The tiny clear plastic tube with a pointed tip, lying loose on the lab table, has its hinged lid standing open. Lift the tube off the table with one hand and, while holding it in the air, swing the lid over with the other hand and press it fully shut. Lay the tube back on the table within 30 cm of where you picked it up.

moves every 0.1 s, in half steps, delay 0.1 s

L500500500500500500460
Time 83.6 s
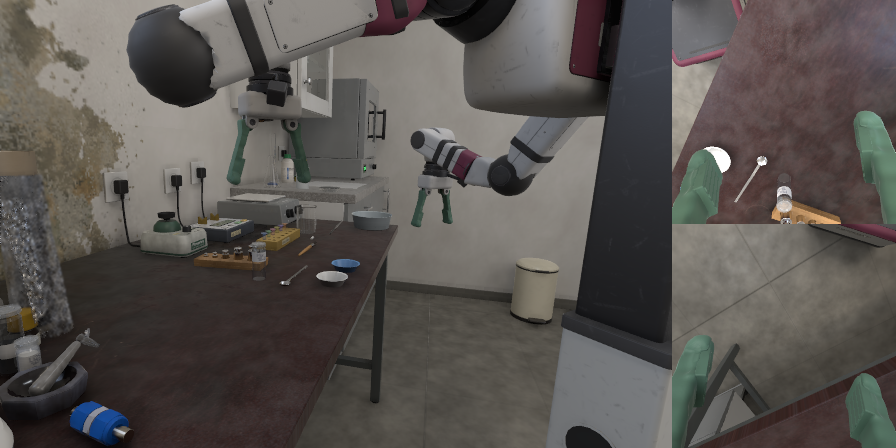C511 R565551506500600500414500448100e591513454 L475517402500600500414500448100e462482348

L489504496500490500460
L474510492501472502460
L461514487502454504500
L455518483504438505460
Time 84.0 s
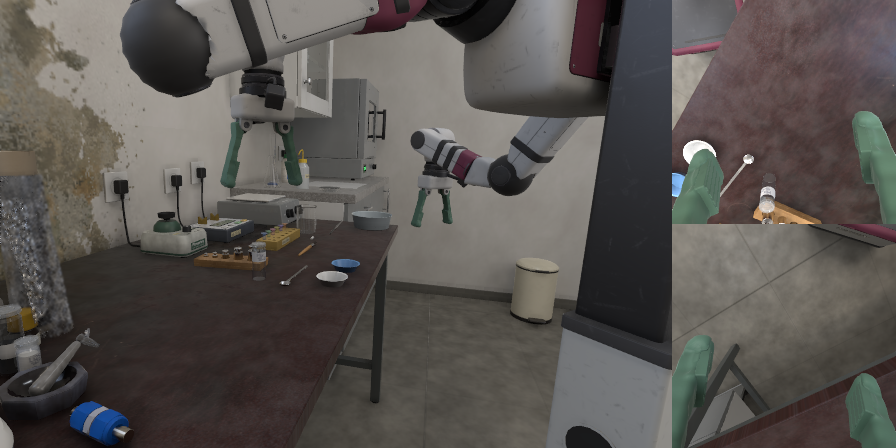C511 R565551507500600500414500448100e591513454 L469519401499600500426499432091e462478344

L450520483505428506460
L446520483505422506460
L444520484506420504460
L443522482508418503465
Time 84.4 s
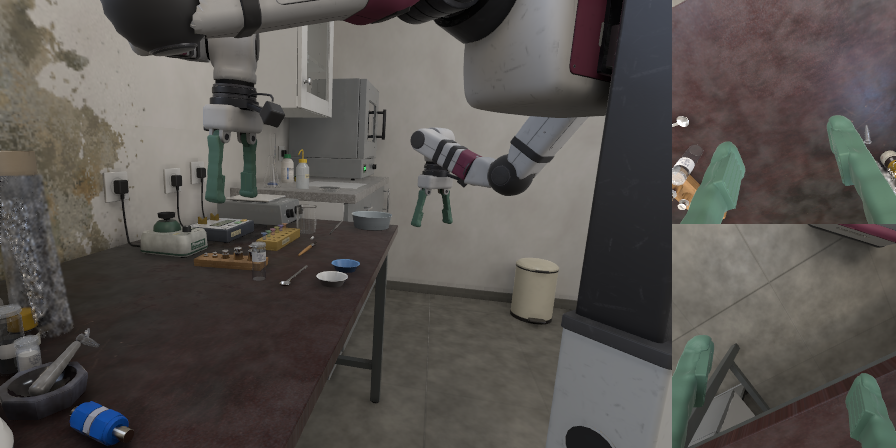C511 R565551506500600500414500448100e591513454 L458523397495600502476501403056e462471337

L443522482509418505500
L445522481509418505500
L445522481511418504500
L443520482512418503500
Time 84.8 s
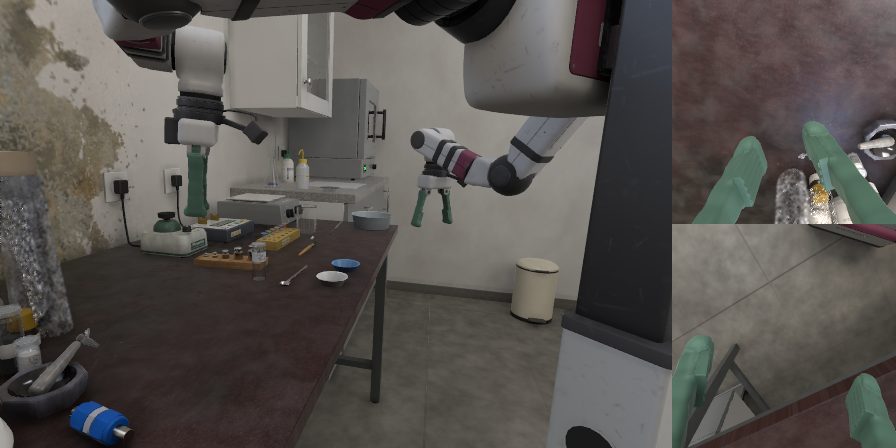C511 R565551506500600500414500448100e591513454 L445528393490599504539508408030e464468333

L444520484512418503500
L444522484512420503500
L445524481514420502500
L445524481516418501500
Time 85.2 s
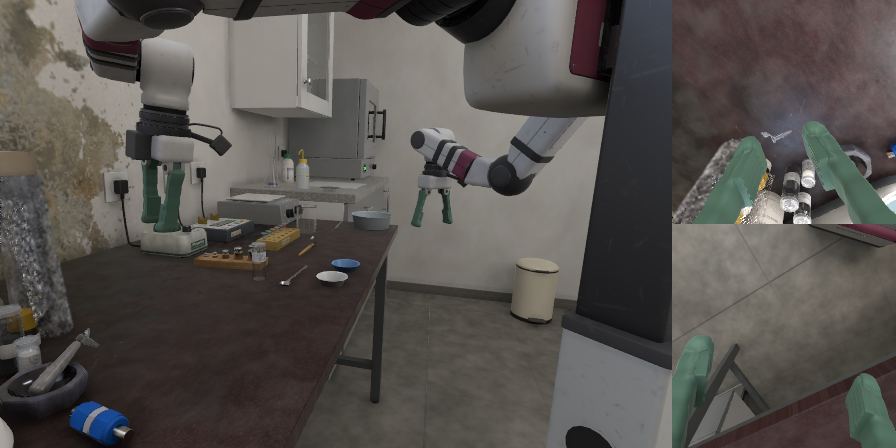C511 R565551507500600500414500448100e591513454 L432533389486599506585516450030e464469332

L446526483516420501500
L447528485516420501500
L451534485518420501500
L455538488520420500500
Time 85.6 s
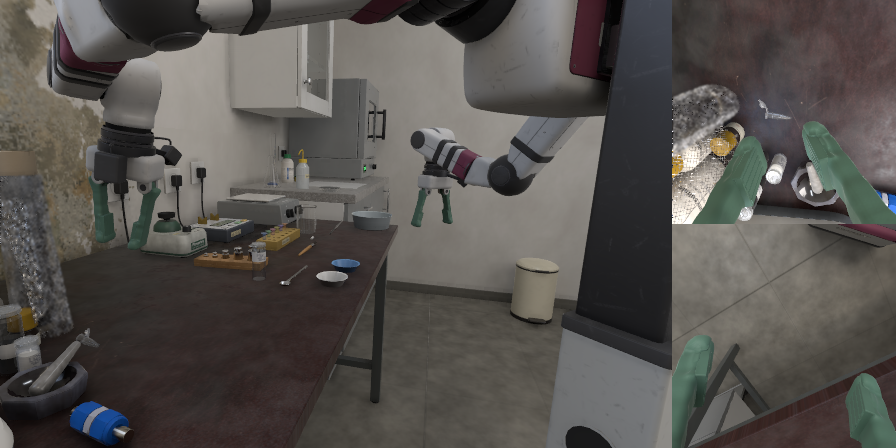C511 R565551506500600500414500448100e591513454 L421540385481598508598518511030e465474333

L457542489520420500500
L462546489520420500500
L467552491522420501500
L473556493524422500500
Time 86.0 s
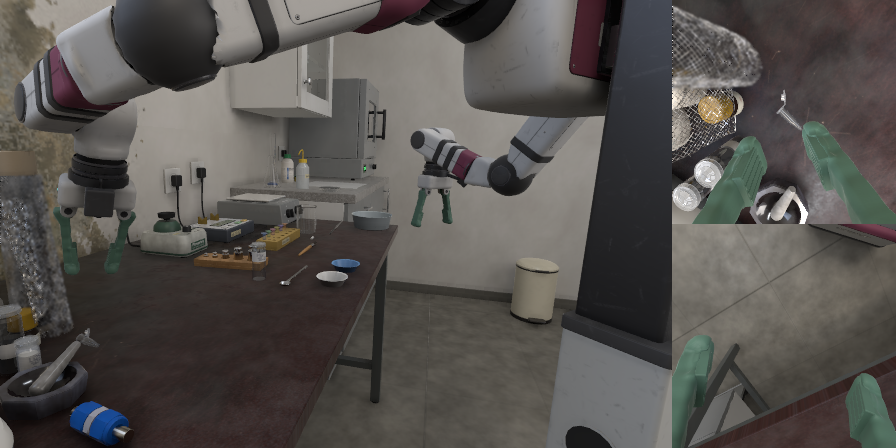C511 R565551506500600500414500448100e591513454 L412551383476597511572510568030e467482337

L478562495522434499500
L483572497515450500500
L491570500508470498500
L496558502
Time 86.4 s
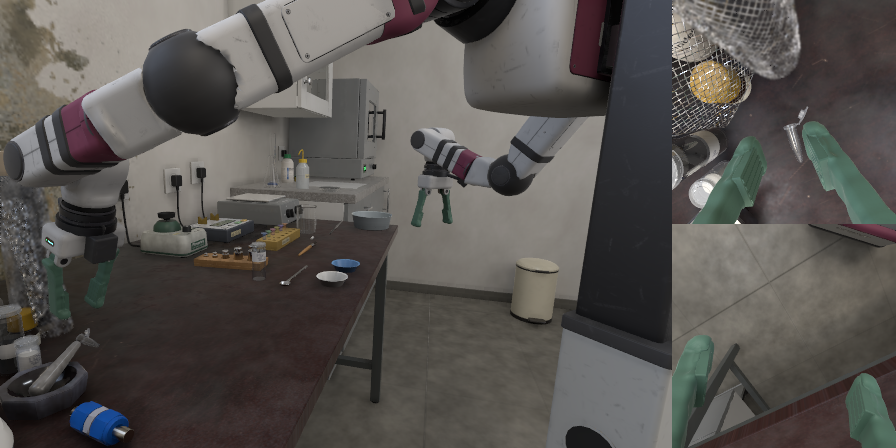C511 R565551506500600500414500448100e591513454 L408565381474596512540500591030e469491344

L499536503
hold
hold
L502498499501500502500
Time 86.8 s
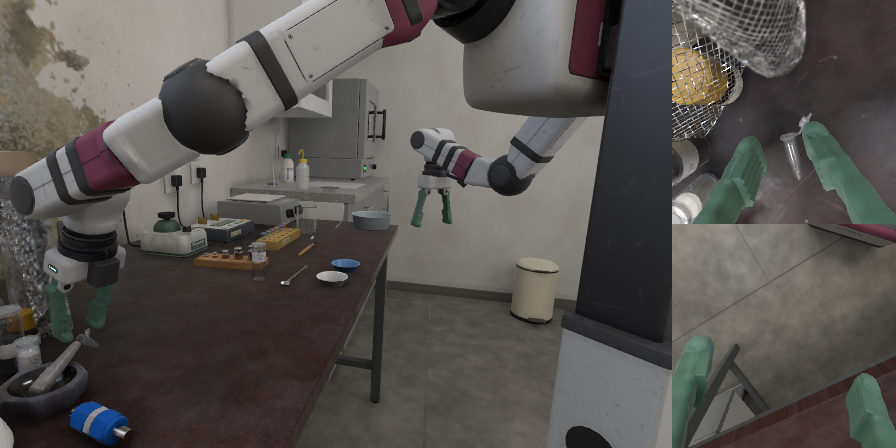C511 R565551506500600500414500448100e591513454 L408570382473596512540500592030e469494347

L500500500
hold
L501500502500500500492
L504500500
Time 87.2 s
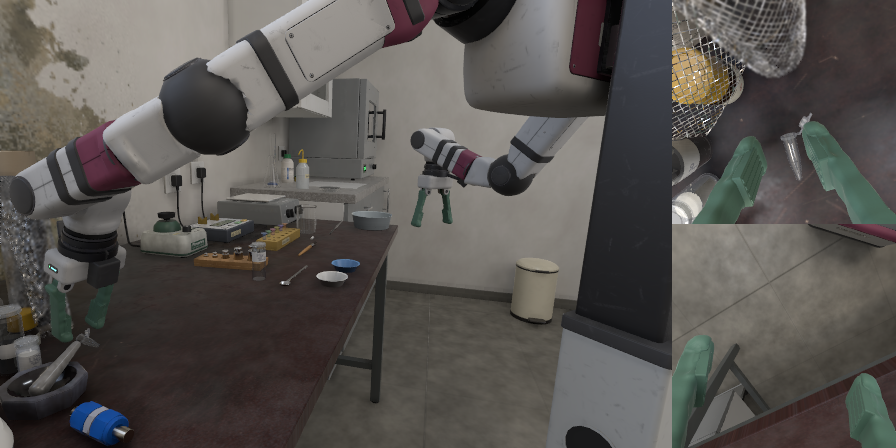C511 R565551506500600500414500448100e591513454 L408570382473595512540500592030e469494346

L508502498
L510504498500502500500
L511504499
L509506500
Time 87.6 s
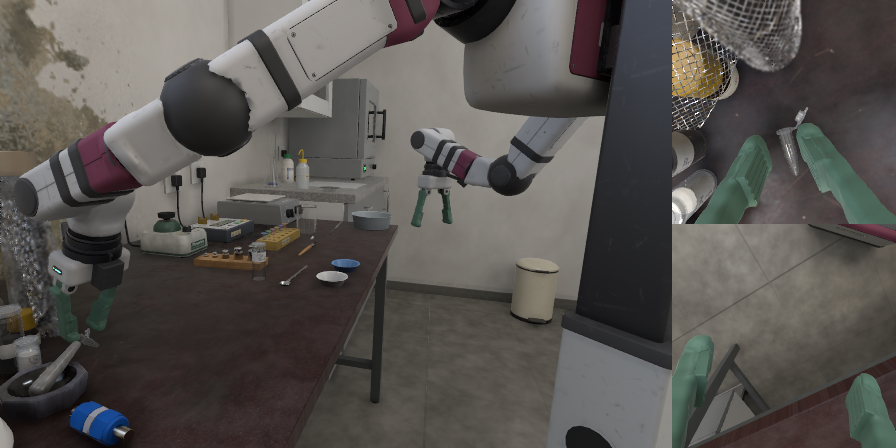C511 R565551506500600500414500448100e591513454 L410571382473595513541500591022e470494345

L504510500
L500510500
L500510500
L500510500
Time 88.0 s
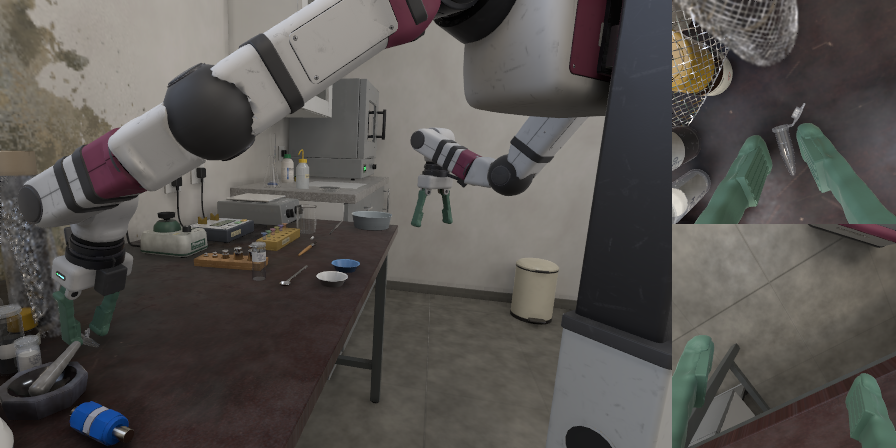C511 R565551506500600500414500448100e591513454 L410573381473595512541500591022e471495346

L500510500
L500510500
L500510500
L500512500
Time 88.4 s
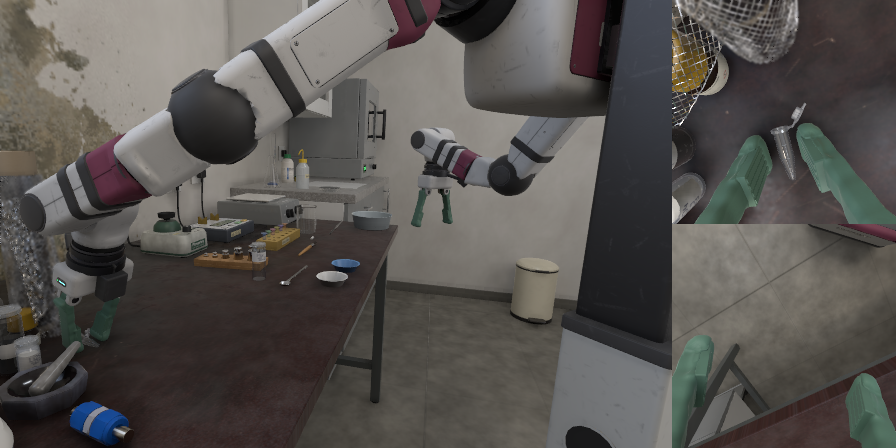C511 R566551506500600500414500448100e591513454 L410575381473595513541500591022e471496347

L500502500
hold
hold
hold
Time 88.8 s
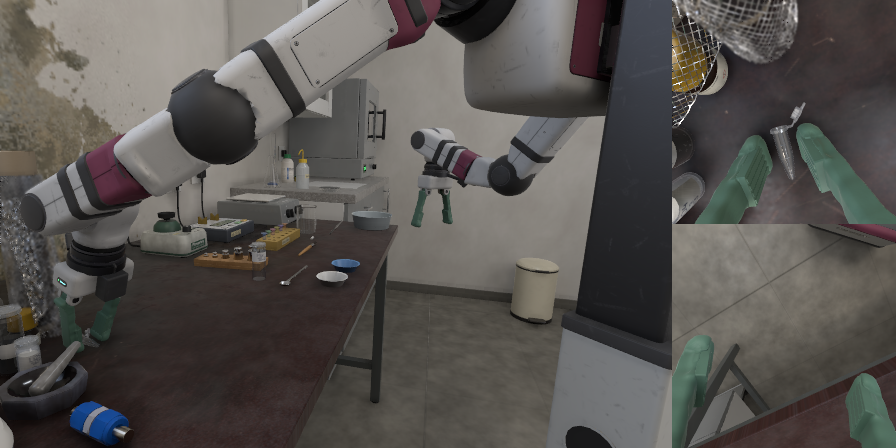C511 R565551506500600500414500448100e591513454 L410575381473595512541500591022e471496347

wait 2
L500504500500500500490
L500506500500500500490
L500506500500500500490
hold
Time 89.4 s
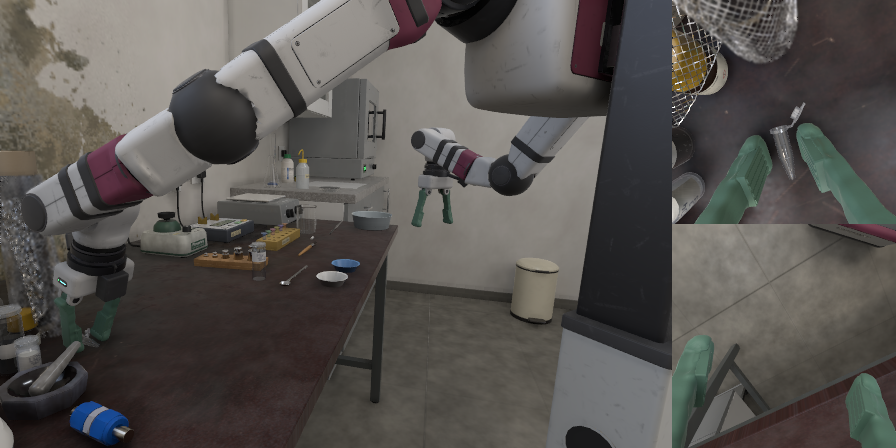C511 R566551506500600500414500448100e591513454 L410575381472595512541500591022e471496347

hold
L498506501499500498490
L498506501500500500495
hold
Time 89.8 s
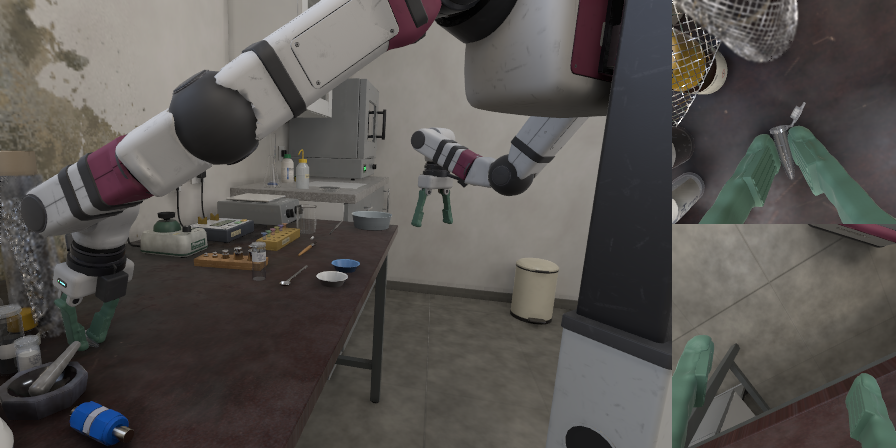C511 R566551506500600500414500448100e591513454 L410575381473595512541500591009e471496347

hold
L500504500500500500497
hold
hold
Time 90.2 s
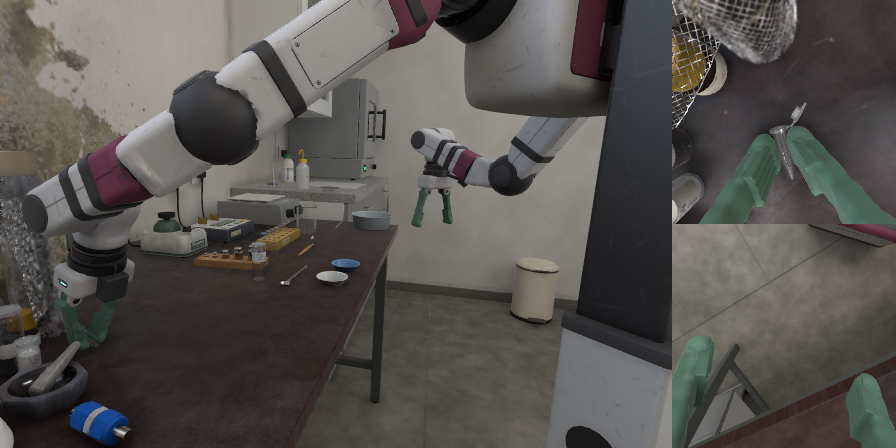C511 R565551506500600500414500448100e591513454 L410575382472595512541500591008e471496347

hold
hold
R488500492498508505460 L503478503499504498500
R475498485495518513460 L509454511498510496500
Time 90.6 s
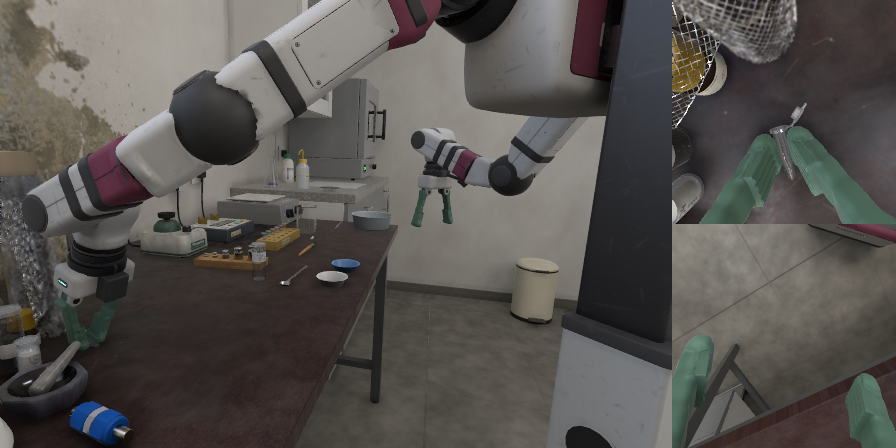C511 R565551506498600499413498451100e591514454 L411573382473596512542500591008e471496346

R469498479490524518460 L529440529498522496500
R466498478485530520500 L552440551498534492500
R462498475480534523500 L572454571498546490500
R460498474478536523460 L582468583498552490500
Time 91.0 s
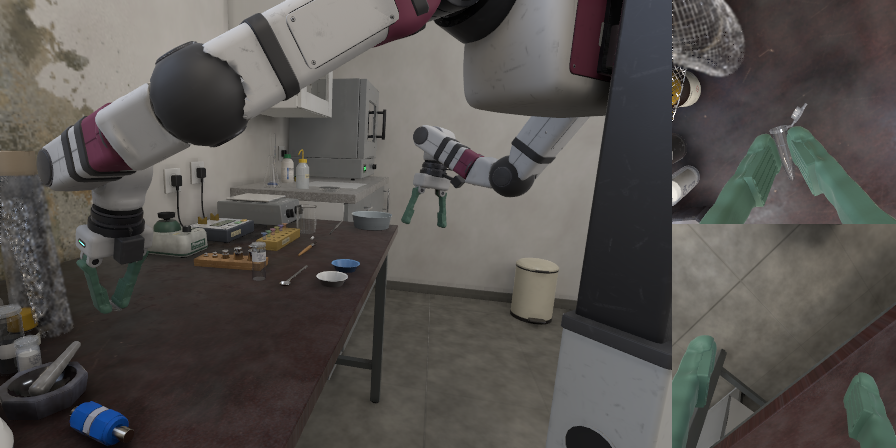C511 R557551501483598491406481472090e592514453 L421561392481597516563499578008e470492341

R460498474476536524460 L586482588500554491500
R460498474473536523460 L587490590503556492500
R460496474472536521460 L590494591505556491500
R459496473472534520460 L588494592507556490500
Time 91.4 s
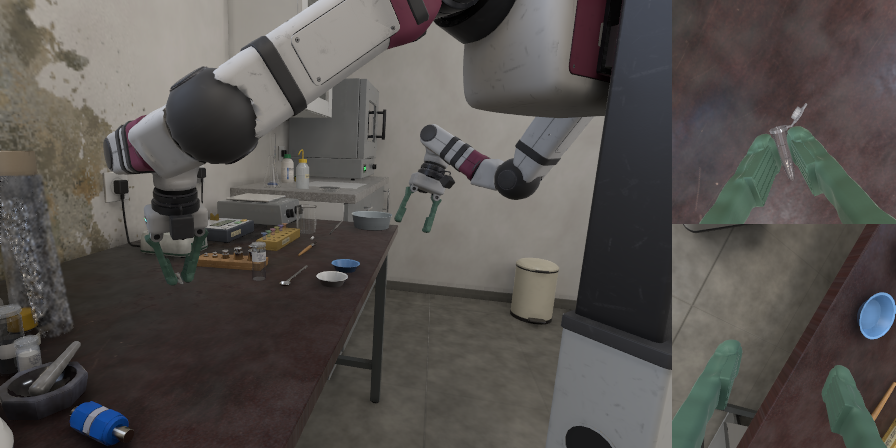C511 R547550495463591480407463504054e595516453 L440558411495597523589494546008e472498347

R460498474469532519460 L586496593507554492500
R460500474467532519460 L586496593511554495500
R460500474464532518464 L585496591511554495500
R460500474464530517500 L584496592514554496500
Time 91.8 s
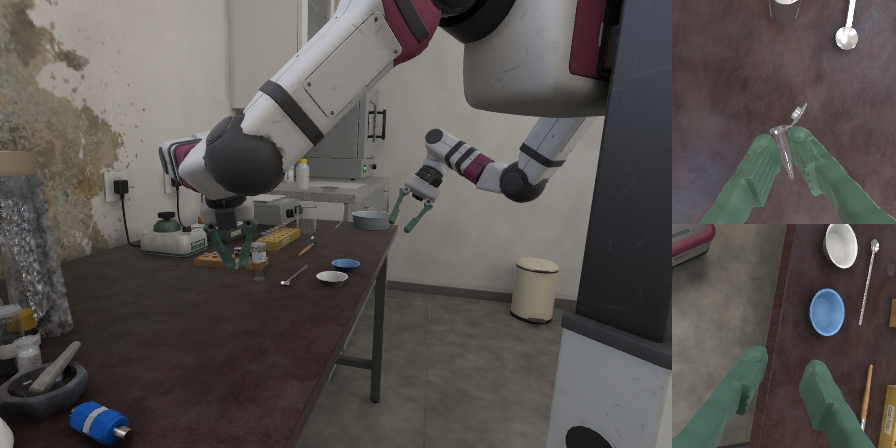C511 R538550489445578471418456537018e597517451 L459558431509595528599489505008e478507361

R461500476463528515500 L582494592516552497500
R459500477463526515500 L582494592516552497500
R459502477461524516500 L582496592519552498500
R461504476458522515500 L580496593522550499500
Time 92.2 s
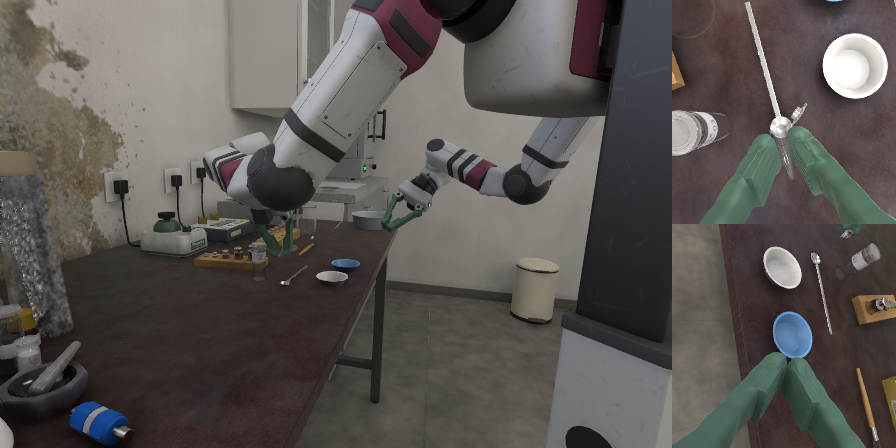C511 R529550484430561463433462564000e598518450 L478557452524591533593489464008e485513378

R461504478457522513500 L579494596522550501500
R461506478458520510500 L577494592522548501500
R462506480461516511500 L570494582522542501500
R463506482467512509500 L559496572521536502500
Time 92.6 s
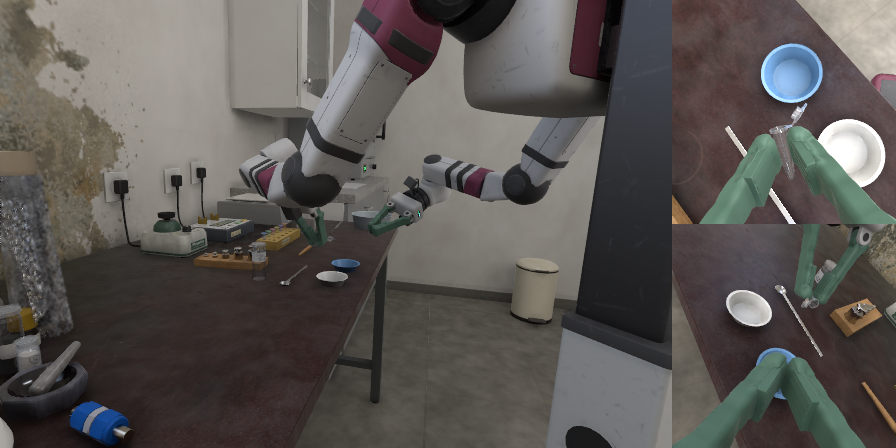C511 R520551479419541458447481583000e597517450 L495556472536585537573498432008e493513395

R465510481478508505500 L547496555515526500500
R468512482490504502500 L533496540511516499500
R480506489496502502500 L515498519
L504500505
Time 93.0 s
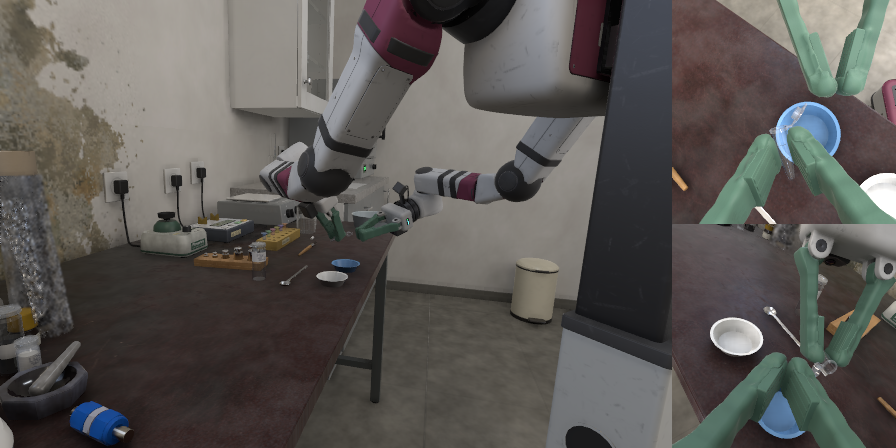C511 R513553476417534457451489586000e593516451 L503555481542582539563504423008e497510403

R499500498
hold
hold
R492504502
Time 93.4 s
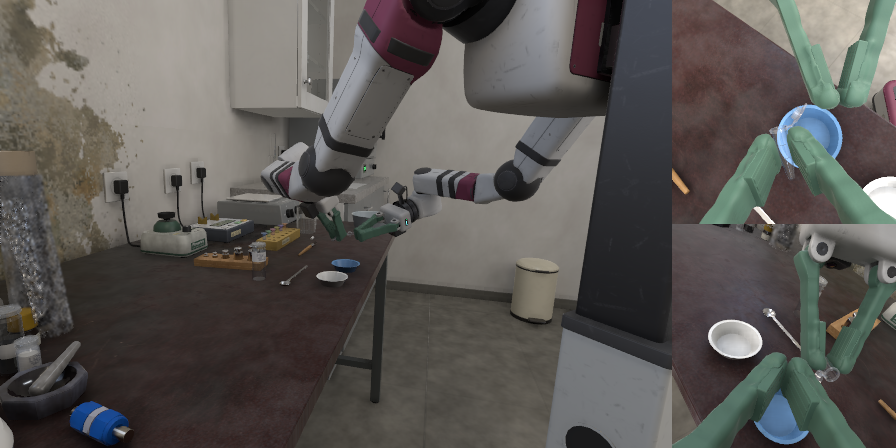C511 R513553476416534457451489586000e593516450 L503555481542582539563504423008e497510403

R484506503
R484504507
R487500515
R491498519
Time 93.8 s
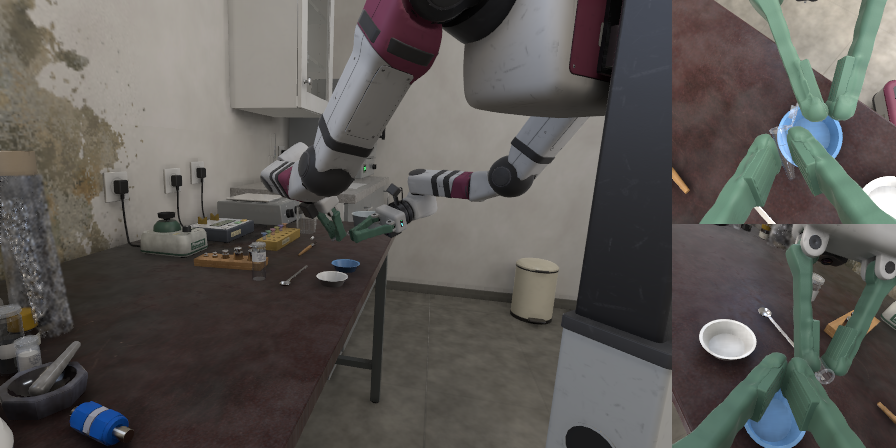C511 R510554478416534457451489586000e590513454 L503555481542582539564504423008e497510402

R494496520
R493496519
R490496518
R491498513
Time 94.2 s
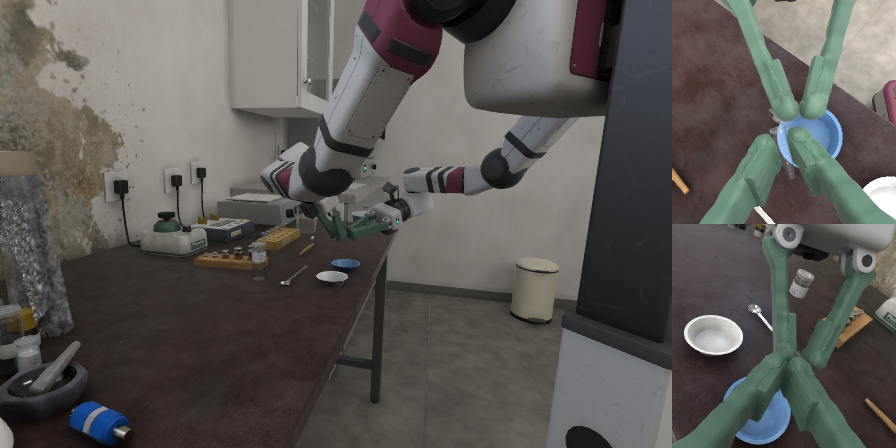C511 R508553482416534457451489586000e588509459 L503555481542582539564504423008e497510402

R489502505
R488504497
R487506491
R486506489
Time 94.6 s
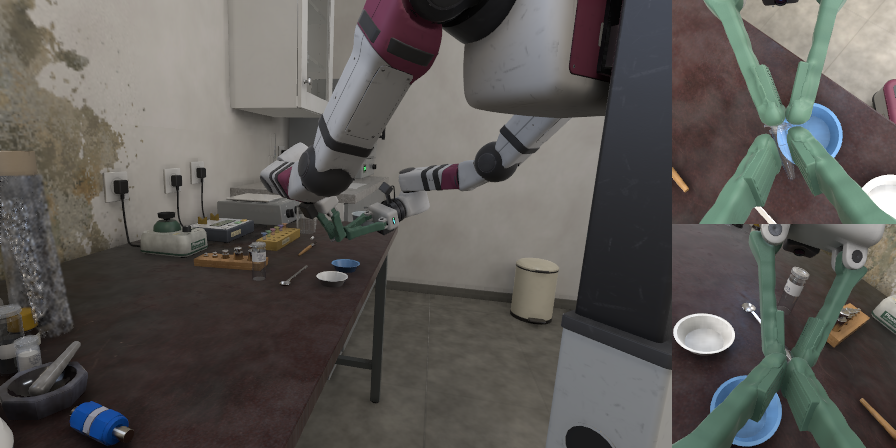C511 R506554482416534457451489586000e585507461 L502556481541582539564504423008e497510402

R486506489
R489504490
R492500493
R502496499
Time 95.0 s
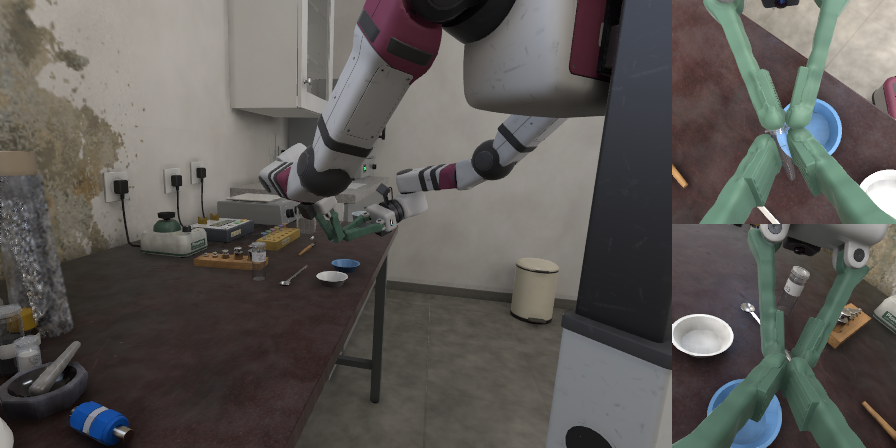C511 R505555482416534457451488586000e584506461 L502556481541583539564504423008e496510402

R512492508
R522488514
R526488519
R522490514
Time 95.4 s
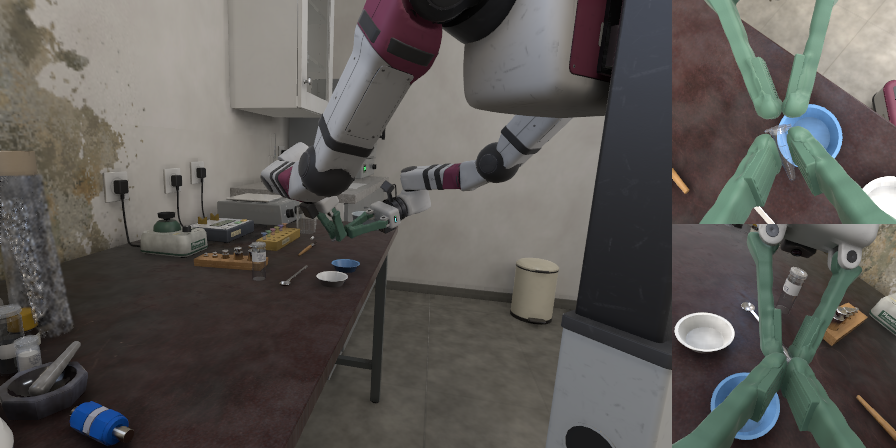C511 R509552485416534457451489586000e588508462 L503555481542582539564504423008e497510403

R516494510
hold
hold
hold
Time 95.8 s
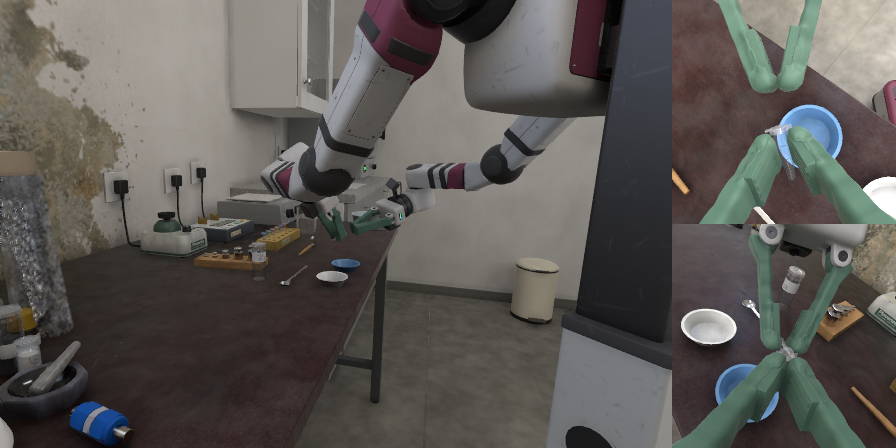C511 R511552486416534457451489586000e589508462 L503555481542582539563504423008e497510403

R514494511500500500540 L485500481499500503500
R530488523500500500540 L467500462497500503500
R546484534500500500540 L454502446495500504500
R557484538500498500540 L441504434492500506500
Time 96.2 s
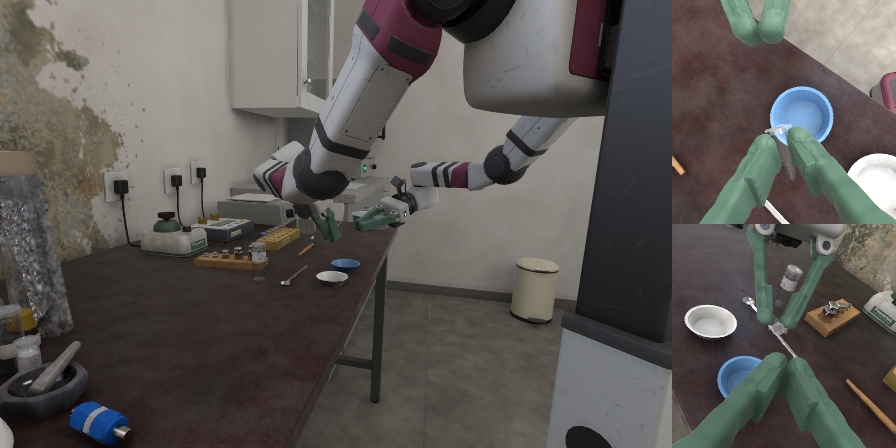C511 R517549491417534457451489586000e594508465 L496555474539584537564505423008e493512397

R564486543500500500540 L433504425490502507500
R568486548500500500540 L429504420491502509500
R566488543498500501540 L428504419491500509500
R556490536498500501536 L428504419491500509500
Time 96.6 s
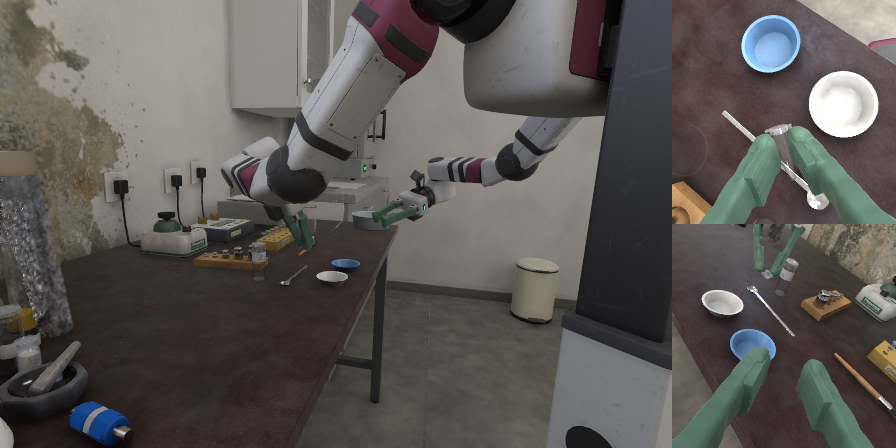C511 R532546500417534457451489586032e603506471 L481556457534589531563503422008e485511385

R542492529 L428504419488500508500
R530494522 L428506419488500508500
R516496510 L428506419491502509500
L428510419491502509500
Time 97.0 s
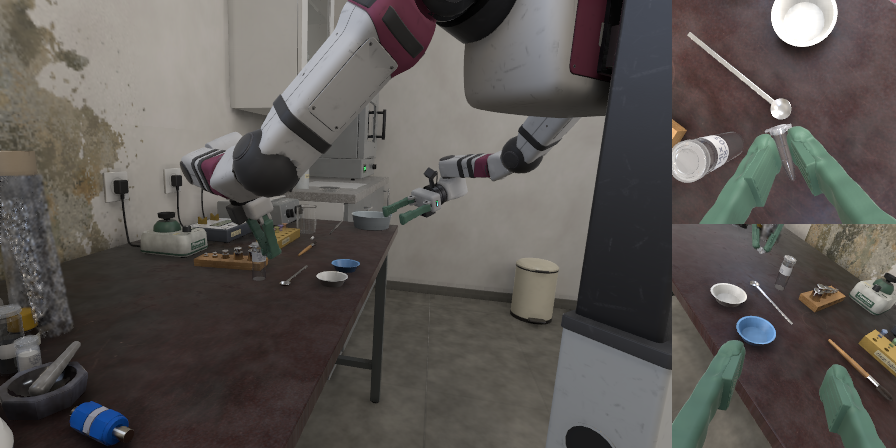C511 R539545505417534457451489586060e606502475 L464557439529593524562501422008e476506373

L429522422491500509500
L436536426493500508500
L453550445494500505500
L471558465
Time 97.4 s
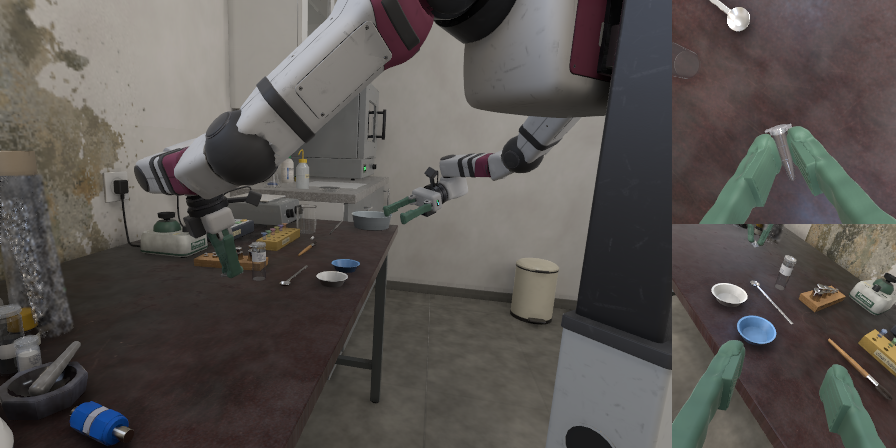C511 R539545505417534457451489586060e606502475 L450565423525595519562500422008e473503366

L486552484
L497540497
L501526502
L500516500
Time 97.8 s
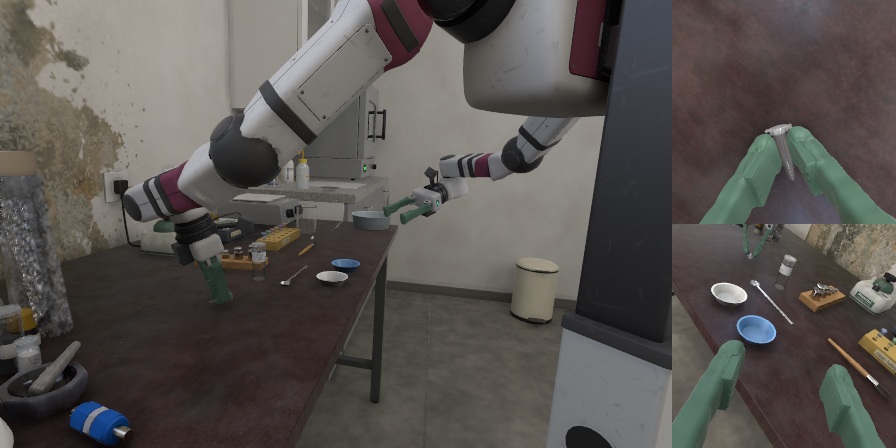C511 R539545505417534457451489586060e606503475 L449574421524595519562499422008e474504369

R500500500 L499508498
L500504500
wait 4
R498502501
hold
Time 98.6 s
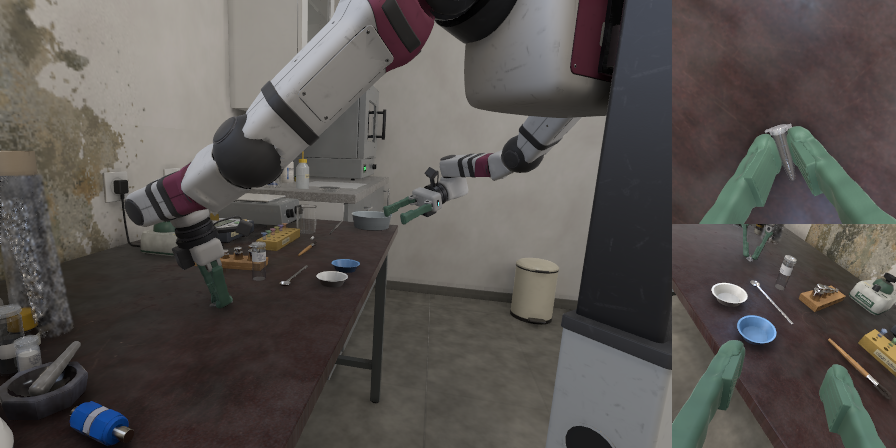C511 R539545505417534457451489586060e606502475 L449575421524595519562500422008e474504370

R498500501
hold
hold
L498500501
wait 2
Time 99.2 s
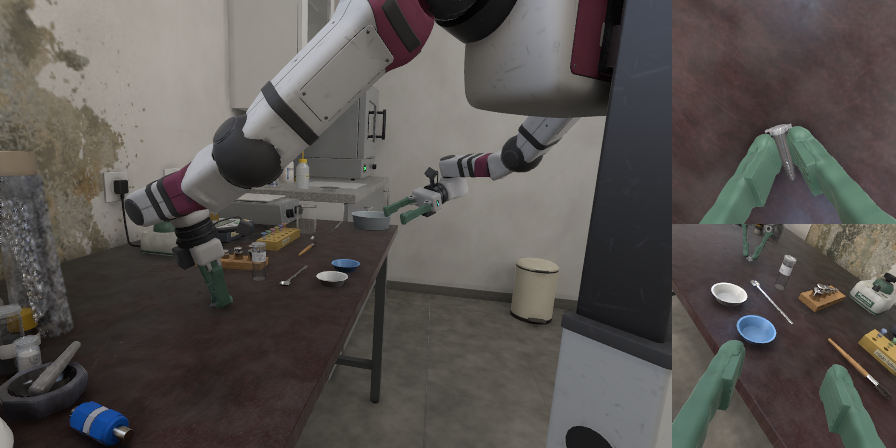C511 R539545505417534457451489586060e605502476 L448575421524595518562500422008e474504370

hold
L502500499500500500518
hold
hold
hold
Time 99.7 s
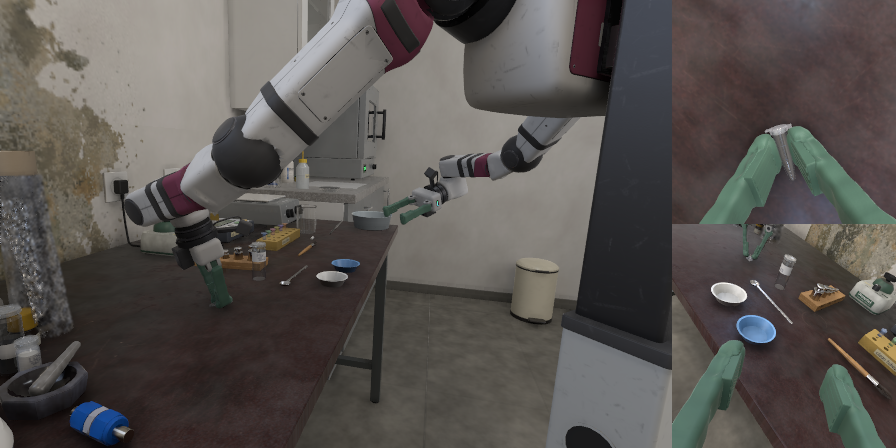C511 R539545505417534457451489586060e605502476 L449575421524595518562499422011e474504370

hold
hold
L497502503500500500521
L497486503
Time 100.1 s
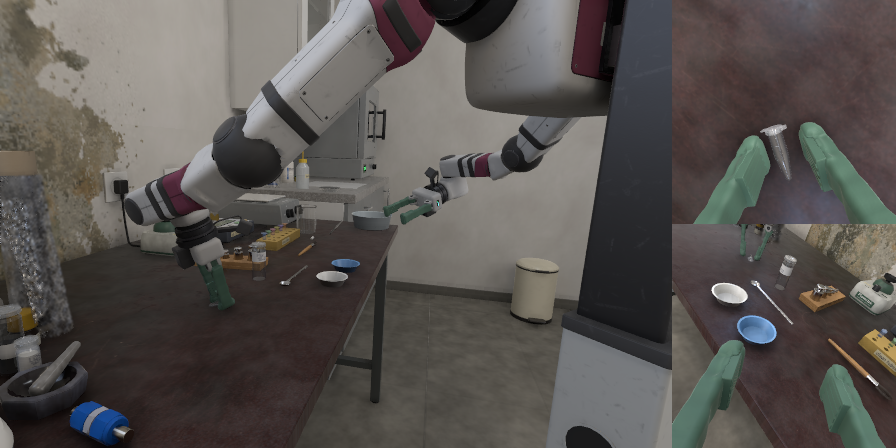C511 R539545505417534457451489586060e605502476 L449574421524595518562499422029e474504369

L499464503
L500434500
L502408499
L501416497
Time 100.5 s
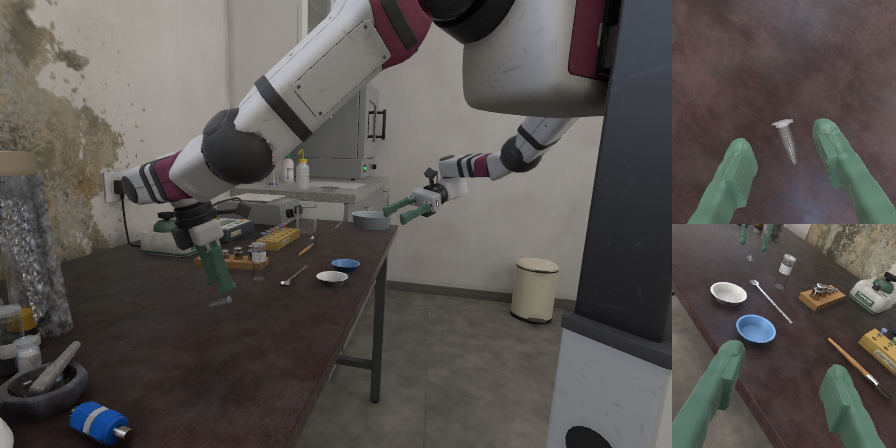C511 R539545505417534457451489586060e605502476 L448561422523595518562500422045e471501364

L501442497
L500470500
hold
hold
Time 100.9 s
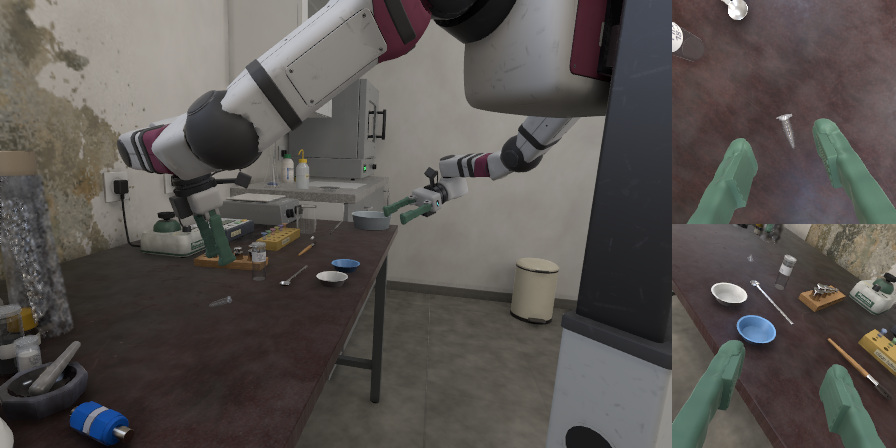C511 R539545505417534457451489586060e605502476 L448553421524595518562499422045e469498362

hold
hold
hold
hold
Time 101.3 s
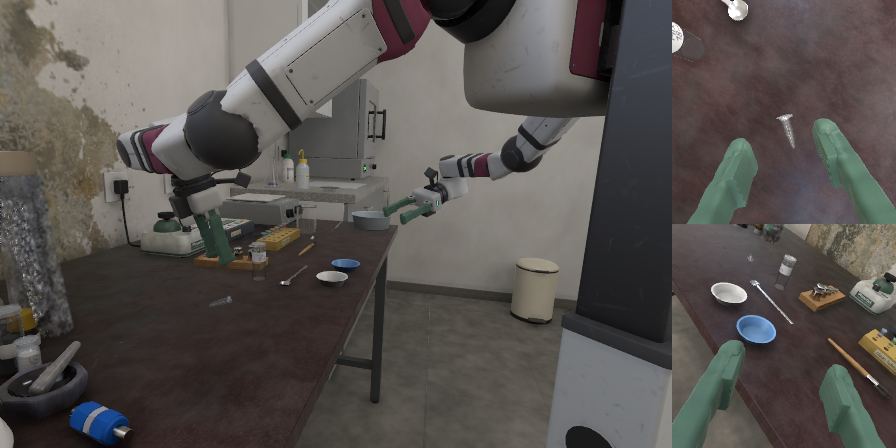C511 R539545505417534457451489586060e605502476 L448553421524595518562499422045e469498362

hold
hold
hold
hold
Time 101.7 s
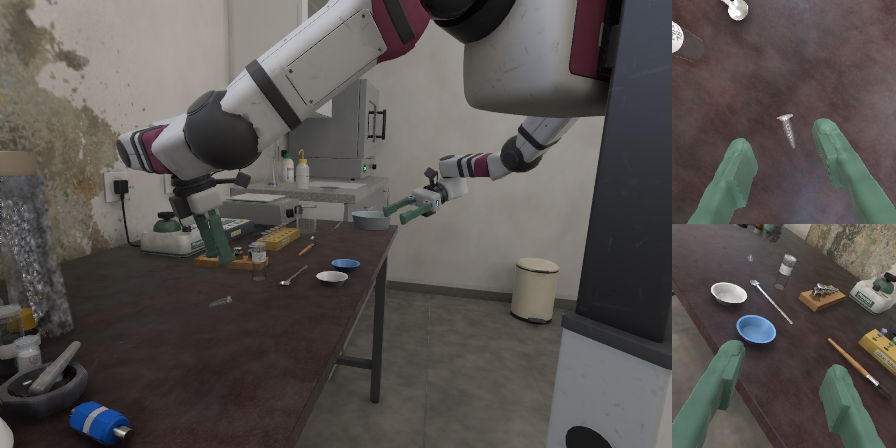C511 R539545505417534457451489586060e605502476 L448553421524595518562499422045e469498362

R500500500
done
